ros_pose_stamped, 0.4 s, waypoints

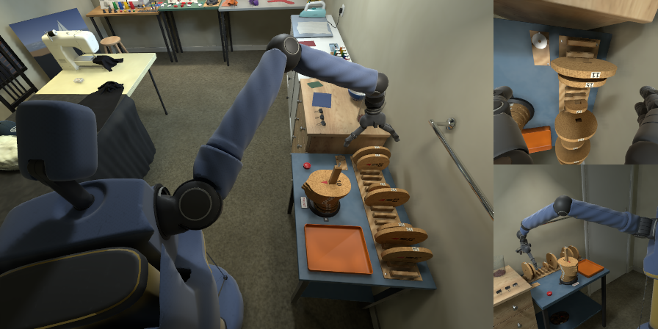R 409 -1079 203, -21 -17 -96, -24 -95 22, 152, tips 0 -115 160, 15 115 162, -15 115 162. Base. Camera -282 -339 1060, 63 -9 -77, -20 -98 -5
pose: {position: {x: 0.4088, y: -1.0785, z: 0.2030}, orientation: {x: 0.982, y: -0.131, z: -0.096, w: 0.098}}
gripper: {position: 0.1523}
thumb: {thumb_x: 0.0000, thumb_y: -0.1154, thumb_z: 0.1596}
index: {index_x: 0.0152, index_y: 0.1152, index_z: 0.1620}
middle: {middle_x: -0.0152, middle_y: 0.1154, middle_z: 0.1617}
base: {forward: 0.0000, left: 0.0000, turn_left: 0.000}

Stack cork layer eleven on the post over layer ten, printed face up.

pose: {position: {x: 0.4176, y: -1.1052, z: 0.1859}, orientation: {x: 0.984, y: -0.140, z: -0.019, w: 0.112}}
thumb: {thumb_x: 0.0000, thumb_y: -0.1155, thumb_z: 0.1589}
index: {index_x: 0.0152, index_y: 0.1151, index_z: 0.1621}
middle: {middle_x: -0.0152, middle_y: 0.1157, middle_z: 0.1617}
